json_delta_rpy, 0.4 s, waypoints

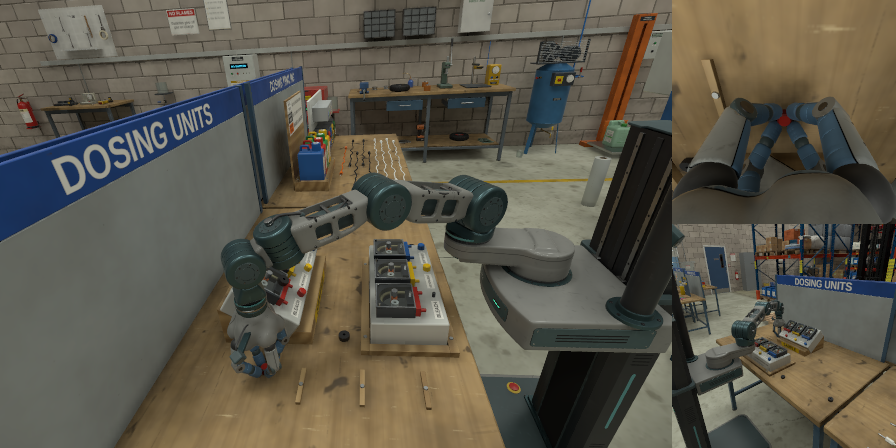R 694 242 21, 0 0 -100, 71 -71 0, 16, tips 0 -17 158, 18 0 158, 0 19 158, -18 0 158. Base. Camera 473 723 612, 9 -88 -46, -100 -8 -5

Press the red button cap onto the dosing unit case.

{"arm": {"position": {"x": 0.1, "y": 0.1, "z": 13.4}, "grip": 0.00, "thumb": {"thumb_x": 0.0, "thumb_y": 14.0, "thumb_z": -8.0}, "index": {"index_x": -18.8, "index_y": 0.0, "index_z": -10.6}, "middle": {"middle_x": 0.0, "middle_y": -21.0, "middle_z": -12.0}, "ring": {"ring_x": 21.0, "ring_y": 0.0, "ring_z": -12.0}}}
